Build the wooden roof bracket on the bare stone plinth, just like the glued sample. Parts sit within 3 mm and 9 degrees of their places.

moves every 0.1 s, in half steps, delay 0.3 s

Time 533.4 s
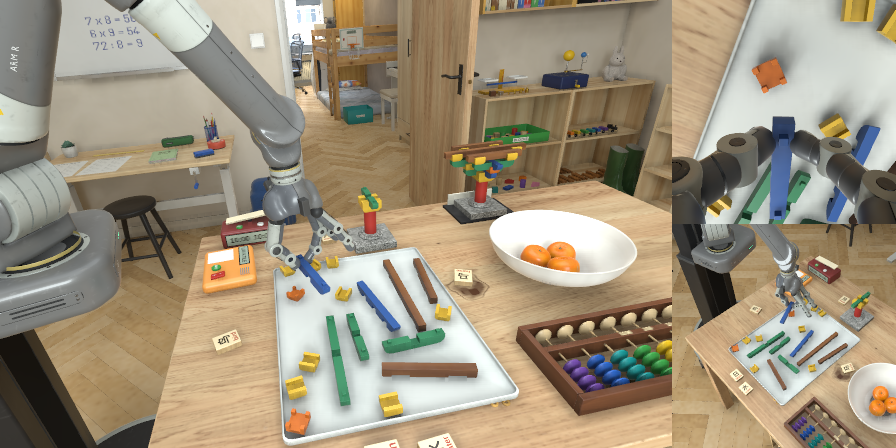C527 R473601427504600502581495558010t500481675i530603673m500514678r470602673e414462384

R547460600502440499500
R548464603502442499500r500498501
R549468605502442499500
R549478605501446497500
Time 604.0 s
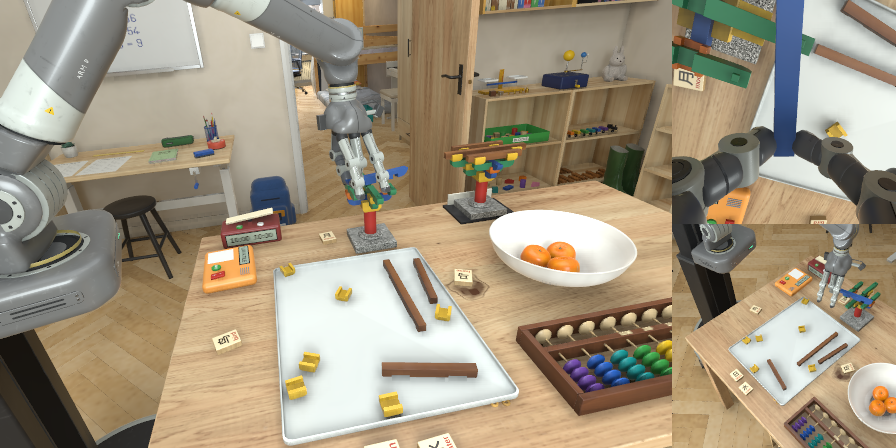C527 R499575467503600495543495410010t500483675i530599675m500515678r470594676e424471411

R489522547502514499500
R496524522502506499500
R498516508
hold
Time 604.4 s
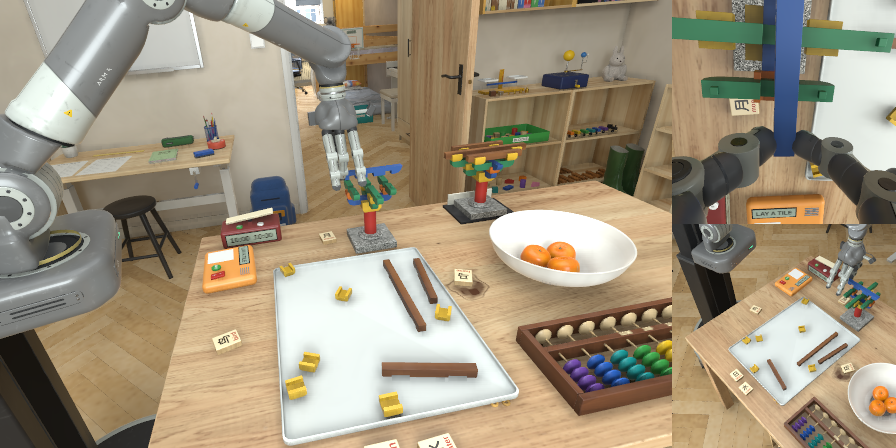C527 R494578486503600494519494402010t500483675i530599675m500515678r470594676e425476424

hold
R501498497500500500500
hold
R500502500
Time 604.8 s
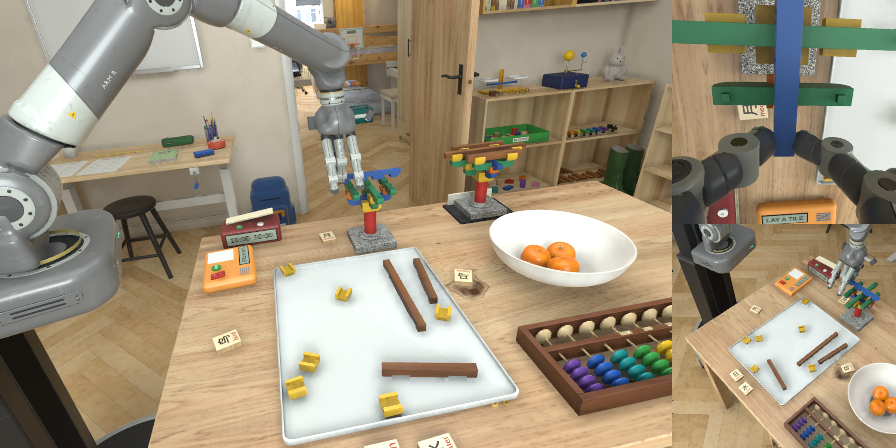C527 R493581488503600495518494402010t500483675i530599675m500515678r470594676e426478426

R500510500
R498518501497500499500
R498522501
R500520500
R502514499
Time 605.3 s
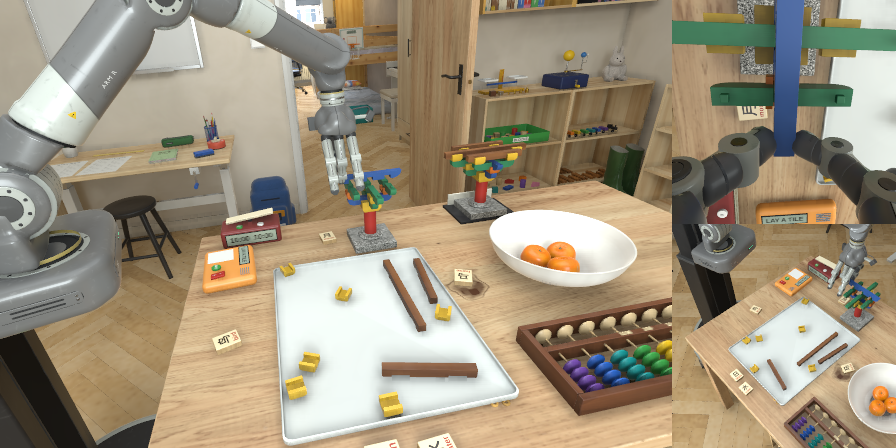C527 R493582488503600495517494402010t500483675i530599675m500515678r470594676e426479426

R502508499
R500506500
R499504498
R499504498
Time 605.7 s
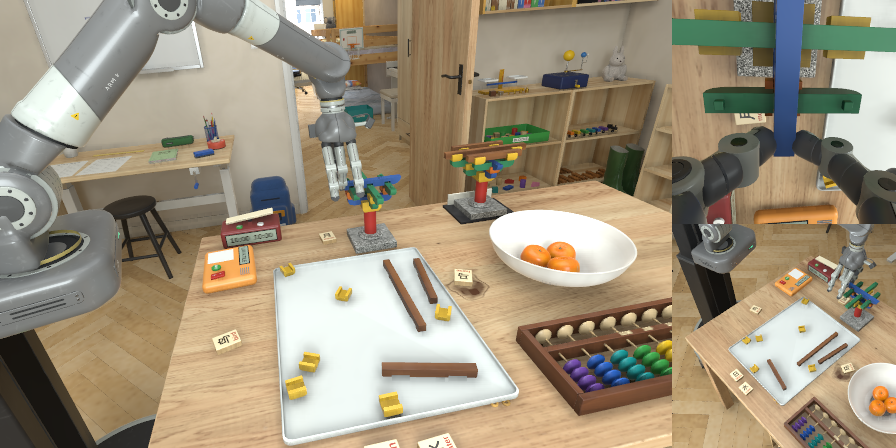C527 R493586488503600493517493402010t500483675i530599675m500515678r470594676e427480427

R500504500
hold
hold
R500500500
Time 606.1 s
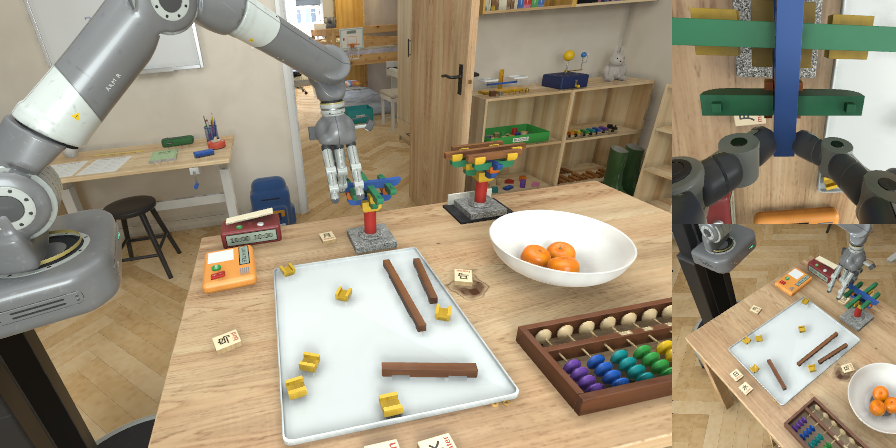C527 R493587488503600494517493402010t500483675i530599675m500515678r470594676e427480427

hold
Rt500513495i500499500m500479491
R500504500t500504499m500493498
R502508499503500501500t500499500i500501500m500501500
R501508497t500498500i500501500m500502500
R499502498502500499500t500497499m500503499
hold
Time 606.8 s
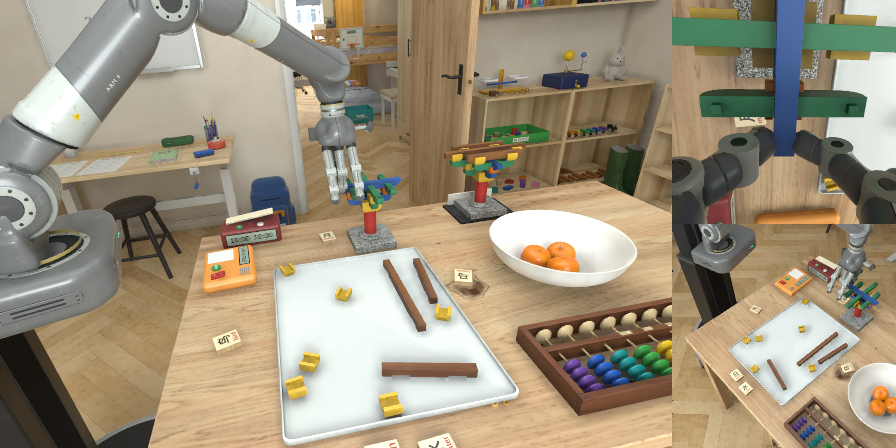C527 R493588488503600494517493402010t500482675i530598675m500516678r470594676e427481428

Rt500498500
Ri500506497m500501500r500507497
Rt500498501i500513492m500501501r500516491
R500496500i500514491m500501501r500517491
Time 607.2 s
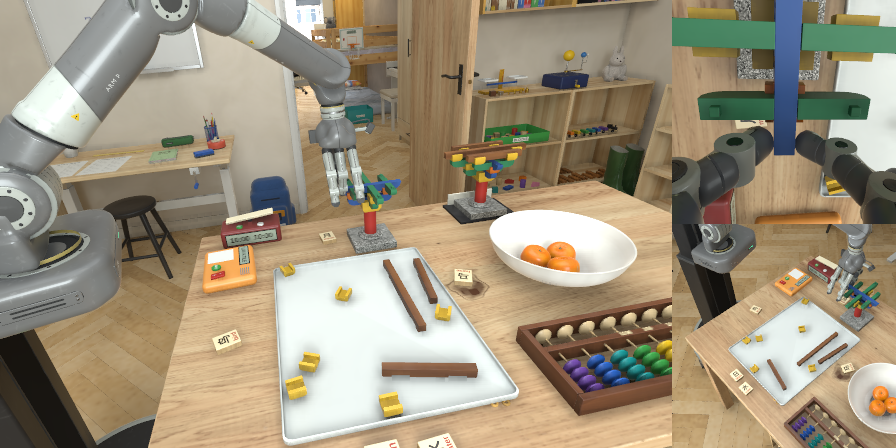C527 R493589488504600495517495402016t500479675i530599675m500519677r470594676e428480427

R500480500i500511492r500516490
R499458498i500511491r500514490
R489436488500498500500i500511491r500512490
R475430475501494502500i500509492r500509493
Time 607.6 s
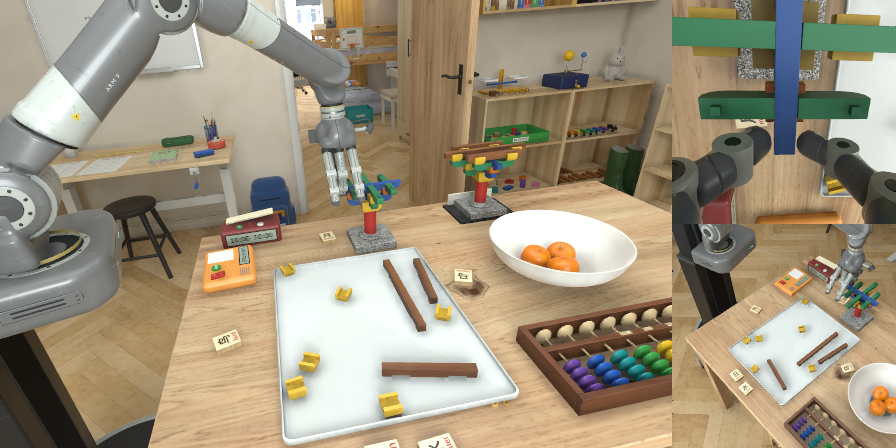C527 R493589488504600495517495402019t500478676i530609669m500520678r470607670e428480427

R451466451499490503500i500506495
R433518434499486503500t500496500m500504500r500503498
R429558431499482503500t500491500m500509500
R434578436499482503500e484480466
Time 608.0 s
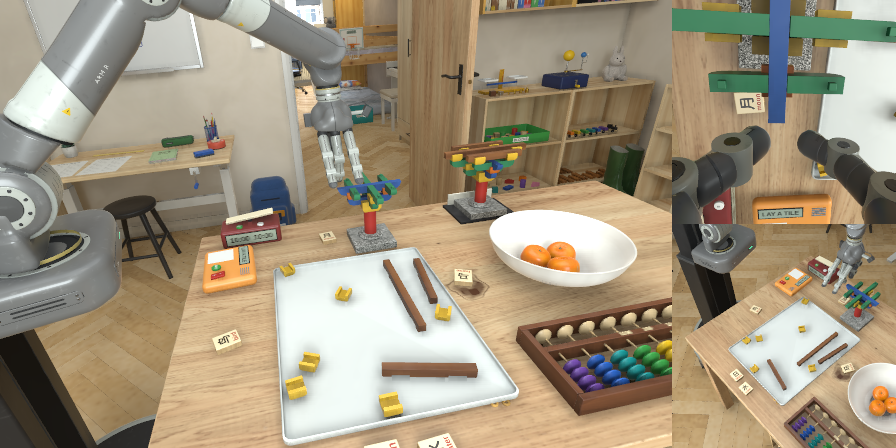C527 R491577485504600496519495402020t500477676i530622659m500521678r470622659e422474423

R441590441499482503500e497490474
R445592443499482503500
R448588449501484502500
R453582455501486502500
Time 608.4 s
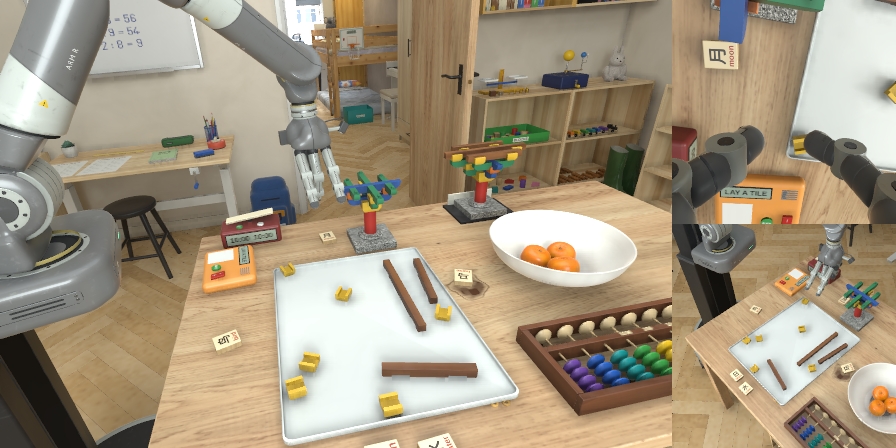C527 R476587471503600496532495405032t500471676i530625657m500527678r470625657e415466414

R462570463501490502500
R474560473500494500500
R484544483500496500500
R492532493
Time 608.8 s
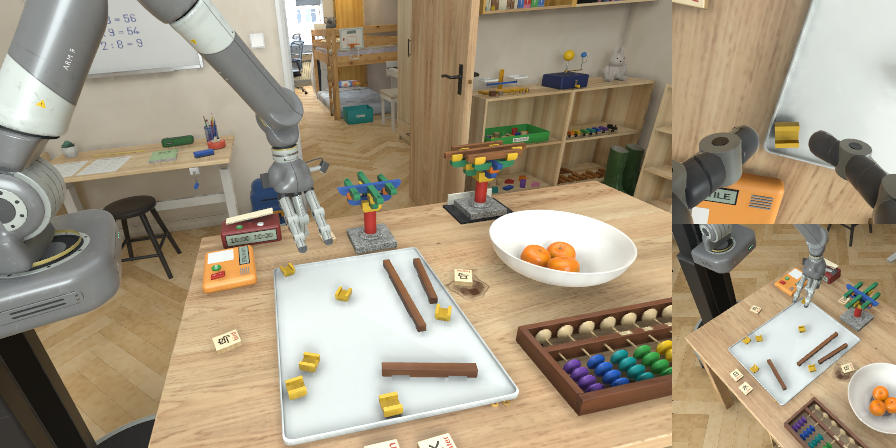C527 R464607459502600496544496410037t500469676i530625657m500529678r470625657e416466412

R498516496
hold
hold
hold
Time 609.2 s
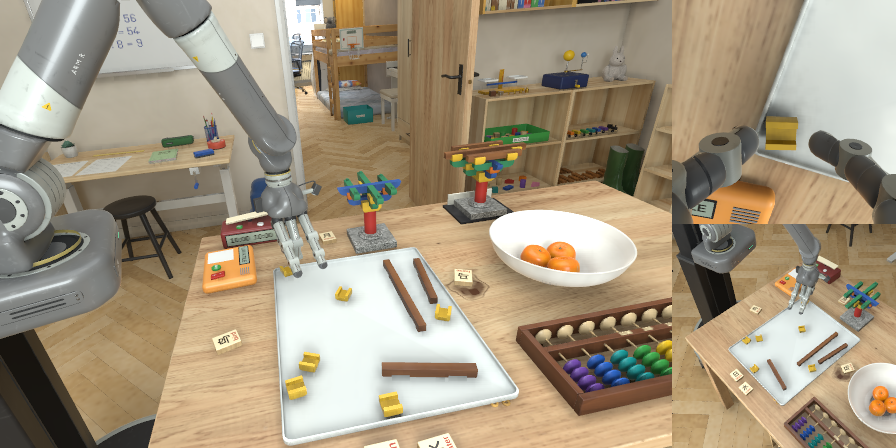C527 R460618455502600497547496412038t500469676i530625657m500529678r470625657e420469414

R498512501
R496522502497500499500
R498526501
R501526502t500504500m500495500e517514507
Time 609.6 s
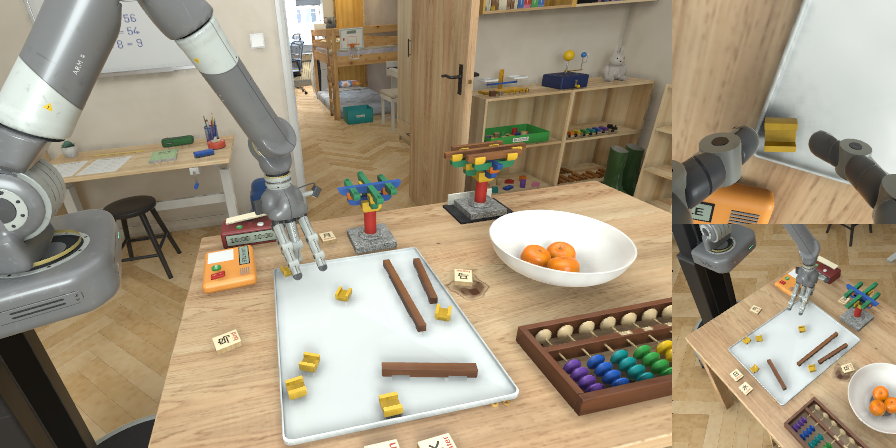C527 R460618455502600497547496412038t500469676i530625657m500529678r470625657e420469414

R500522500t500505500
R500514500t500505500m500494500
R500506500t500505500m500494500
R500502500t500505500m500494500
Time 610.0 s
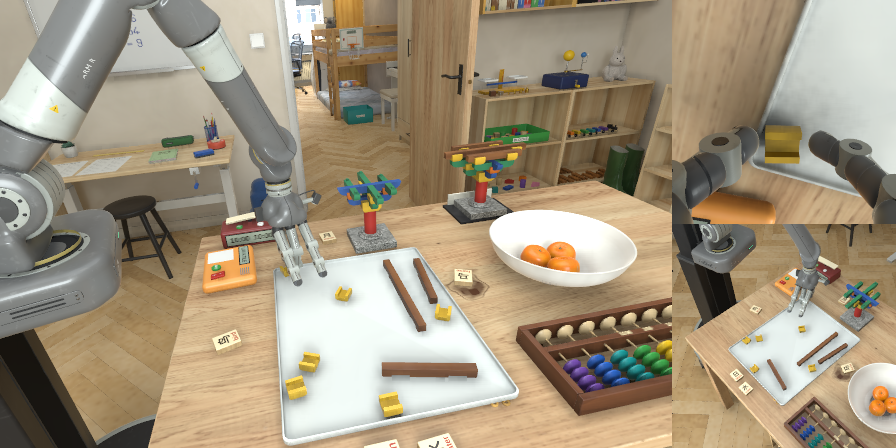C527 R460624455502600496547495412037t500469676i530625657m500529678r470625657e423472417

Rt500503499m500495498
Rt500510496i500494505m500485494r500497503
Rt500516494i500493506m500476490r500492506
Ri500493506m500476490r500491508
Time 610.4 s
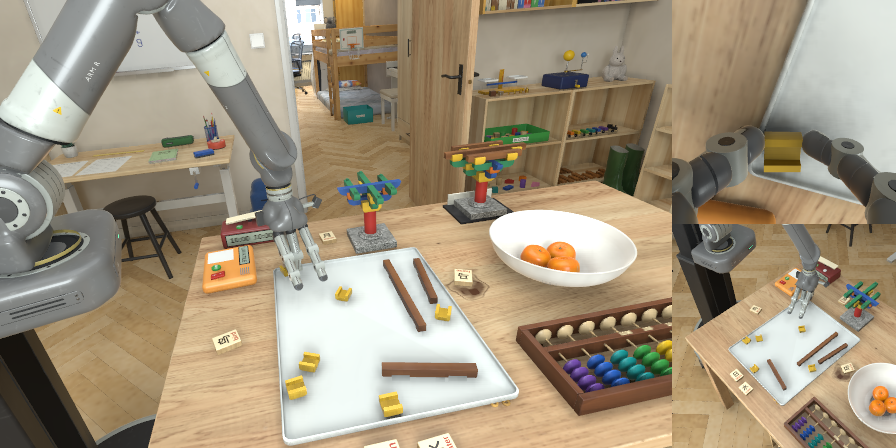C527 R460626455502600496547495412027t500473676i530625657m500524679r470625657e424473418

R500496500t500517494i500492506m500474489r500492506
R500480500i500492506r500492506
R503458501i500492506r500492506
R512430505500504500500i500492505r500492505
